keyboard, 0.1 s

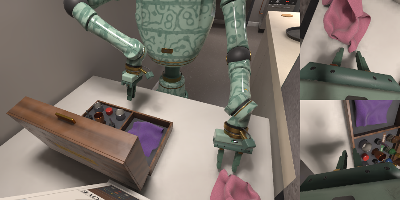R -110 480 603, -18 97 -16, -35 -22 -91, 18. L 233 554 297, -12 90 -41, -96 -1 27, 38. Base. Camera 584, -3 64 77, 100 5 0

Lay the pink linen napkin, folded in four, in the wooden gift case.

L> f2 s1
